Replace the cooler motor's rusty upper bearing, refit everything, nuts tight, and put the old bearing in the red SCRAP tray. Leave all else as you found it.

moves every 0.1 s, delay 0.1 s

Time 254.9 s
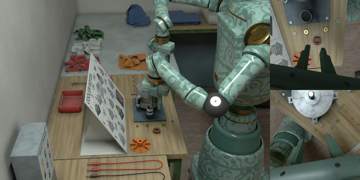C532 R531693605499600499418500558050e538623675 L520711542501600500595499469024e572674496

R516543516501507499500 L486519506500521501500
R510546510500505500500 L486519506499521502500
R506545506500503500500 L489521506499517502500
R504543503 L492523504500512501500e505515519
R503538501500501500500 L495522502500507501500
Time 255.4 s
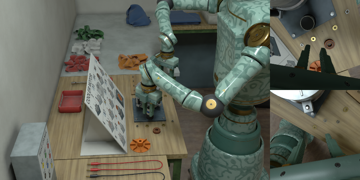C532 R537717612500600500425500566050e539636680 L513723545501600500578499437024e572682507

R502530501 L498518501500503501500
R501521500 L499513500
R500514500 L499508500
R500507500 L500504500
L501501500
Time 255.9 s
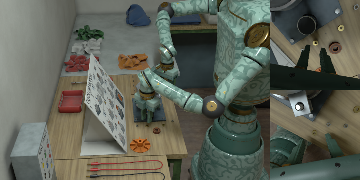C532 R538730612500600500425500567050e540647679 L512731546501600500575500433024e574687512

hold
hold
R501506500500500500474 L500505500
R501512500 L501512500
R501515500 L501515500
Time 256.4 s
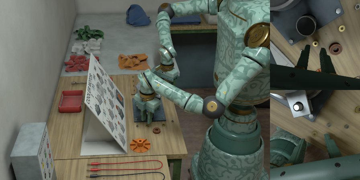C532 R538732612500600500425500566029e541648678 L512733546500600500575500434024e575687512

R500515500 L500514500
R500511500 L500510500
R500506500 L501506500
L501503500
hold
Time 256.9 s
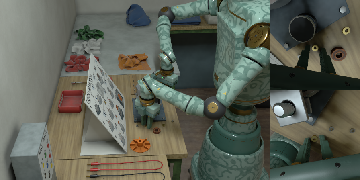C532 R538738612500600500425500566024e542653677 L512739546501600500575500434024e576689513

hold
hold
R500500500499500500486 L500499500500500500486
hold
R500500501500500500500
hold
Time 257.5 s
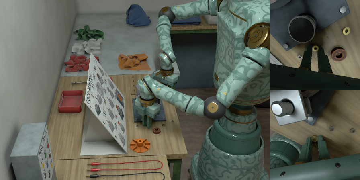C532 R538738612500600500425500566015e542653678 L512739546501600500575500434015e576689513

hold
R501500500 L500499500500500500495
hold
hold
L501500500
hold
hold
L501500500
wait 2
R500495500 L501495500
R500489500 L501488500
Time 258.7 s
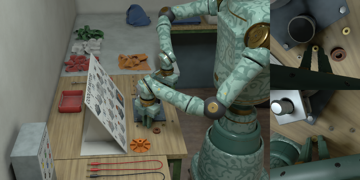C532 R538738612500600500425500566015e542653678 L512739546500600500575500434015e576689513

R500483500 L501480500
R500477500 L501473500
R501470500 L500466501
R500465500 L500460502
R498461498 L498457509
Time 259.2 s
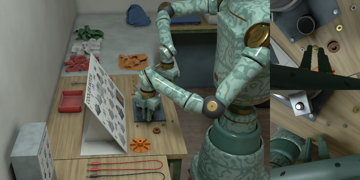C532 R538728612500600499425500566015e540646679 L512727546500600500575500434015e574685510

R495459495 L494457518e474470498
R488464488 L489468531e472473512
R482472481 L485482539
R479485479 L485493539
R479496479 L487498534
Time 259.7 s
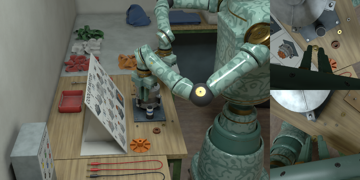C532 R533708607500600500425500567015e538632676 L508708558500600500575499434015e561673514

R485504484 L491503525
R491507490 L494507516
R496507495 L497507508
R499505499 L499505502
R501502500
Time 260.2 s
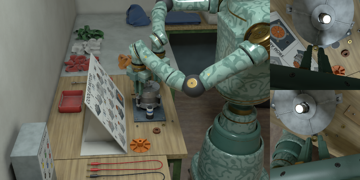C532 R525709599500600500425500567015e537634668 L503710571500600500575500434015e557672526

L501500500
hold
R500500500
L500500500
R500501500 L500501500
R501502500 L500502500
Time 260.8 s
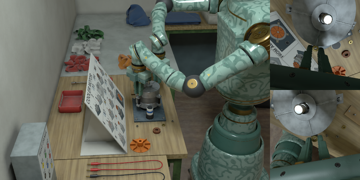C532 R525710599500600500425500567015e537635668 L503711571500600500575500434015e557672526

R501503500 L500502500
R501503500 L500503500
R500504500 L501504500
R500504500 L501505500
R500499500 L500499500
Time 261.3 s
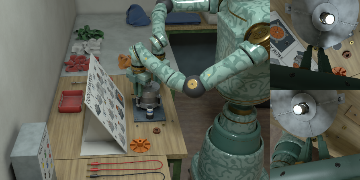C532 R525712599500600500425500567015e537636668 L503713571500600500575500434015e558673527

hold
hold
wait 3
L501500500
R501501501 L501501500
R501503501501500500500 L501502500500500501500
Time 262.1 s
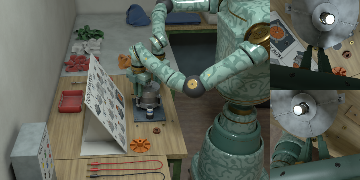C532 R525712599500600500425500567015e537636668 L503713571500600500575500434015e557673527

R500504500 L501503500
R500504500 L501504500
R501503501 L501503500
R501502501 L501502500
hold
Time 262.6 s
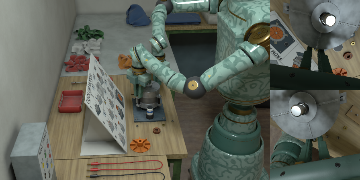C532 R525714599500600500425500567015e537637667 L503714571499600500575501434015e558674527

hold
R500500500 L501500500
hold
R500500500500500500510 L501500500499500500510
R500499500500500500507 L501500500500500500507
hold
R501499500
